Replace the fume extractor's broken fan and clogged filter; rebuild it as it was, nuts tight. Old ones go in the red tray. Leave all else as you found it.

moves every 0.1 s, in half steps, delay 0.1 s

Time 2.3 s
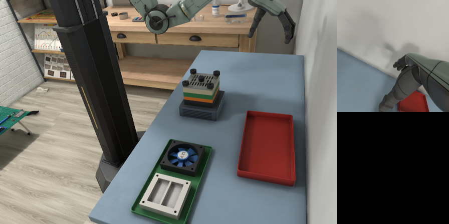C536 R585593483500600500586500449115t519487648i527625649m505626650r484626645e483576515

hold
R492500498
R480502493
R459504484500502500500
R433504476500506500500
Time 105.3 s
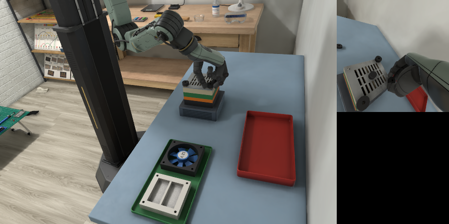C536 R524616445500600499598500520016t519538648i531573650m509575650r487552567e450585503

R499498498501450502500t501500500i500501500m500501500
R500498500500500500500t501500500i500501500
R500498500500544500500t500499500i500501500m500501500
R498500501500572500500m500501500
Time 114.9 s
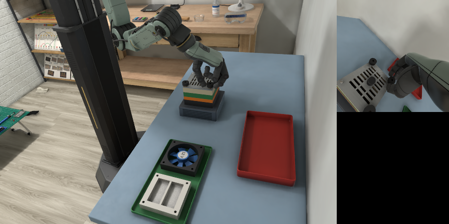C536 R524616445500600501597500477024t520536648i531579650m508579649r486552567e445588512

R501500502497568499500r500498506
R501500502498566501500t500497501m500501501r500499506
R503500501498566501500r500499507
R503500501498566501500r500499506
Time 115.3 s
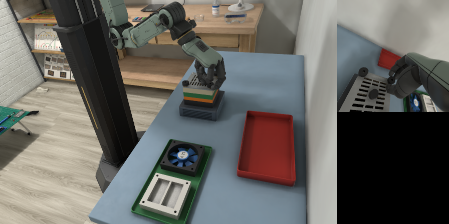C536 R524616445500600500574500432027t520533648i531580650m508580649r487550573e442589519

R501500502500566500500
R500500500500568500500r500500502
R502500499498570501500
R503500501498572501500
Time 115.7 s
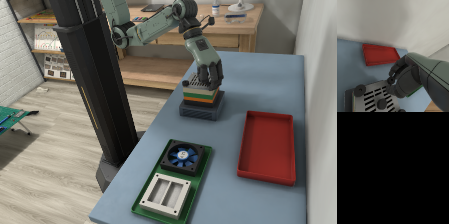C536 R524616446501600501531500405029t520532649i531580650m508580650r487549579e445589520

R503500501499576503500
R502500499501576502500t500503500i500498500m500498500
R502500499501566502500t500506500i500496500m500495500
R501500502501550502500i500496500
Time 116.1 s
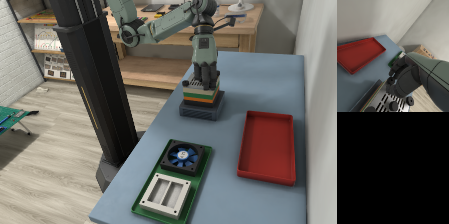C536 R524616445501600500475500403027t520533649i531579650m508579650r487549579e456587516

R500498500501526502500t500504500i500496500m500495500
R500498500t500505499i500499500m500499500
Rt502515495i499494498m500495497r500500497
Rt503523492i498491497m499491496
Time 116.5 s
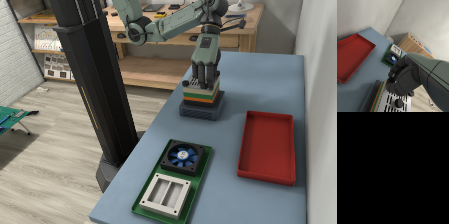C536 R524616446500600500453500412019t519536649i531575650m508574650r487549579e462585513

R500498500500494500500t502521493r500500496
R499498498500474500500t503521492i499490496m499492496r500500497
R499498498500452500500t503521493r500500497
R497498499500434500500t503523492i499488496m500491496r500500497
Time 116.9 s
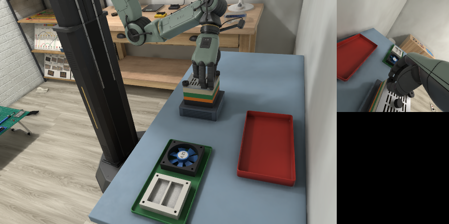C536 R524616446500600500461500408016t519539648i530575649m507573649r487549575e460585514

R499498498500424500500t502526491i498486496m500490496r500501497
R499498498499424498500r500501497
R499498498499428498500t501525491i498487496r500501497
R500498500499430498500t501523492i498488496m500492497r500501497
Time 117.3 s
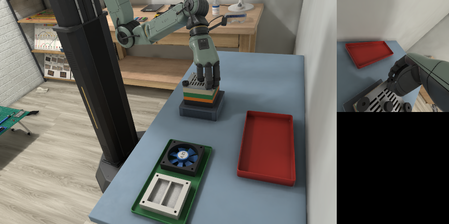C536 R524616446499600500514500401015t520539648i531575649m507572648r487550571e448588519

R500498500501432497500t501521493i498489497m500493497
R500498500501434497500t501519494i498490497m500493497r500501498
R500498500499434498500t501517494m500494497
R500500500500436500500t501516495i499491497m500494498
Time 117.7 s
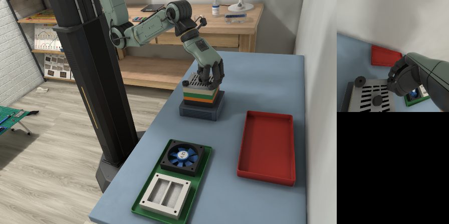C536 R524616445500600500562500421015t520539648i531575650m507573649r487551568e442589520

R500502500500436500500
R499500498502434499500t501516495m500494498
R499500498502430499500
R500500500500426500500
